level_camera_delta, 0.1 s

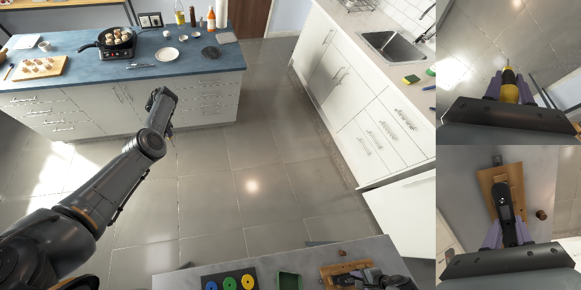R 577 890 -133, -1 100 0, -14 0 99, 31. L -270 769 514, 1 100 -2, 70 -2 -71, 30. Base. Camera 963, 0 87 50, 100 0 0

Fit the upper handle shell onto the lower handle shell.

R500510500500500500469 L500500500500500500470 B500500500
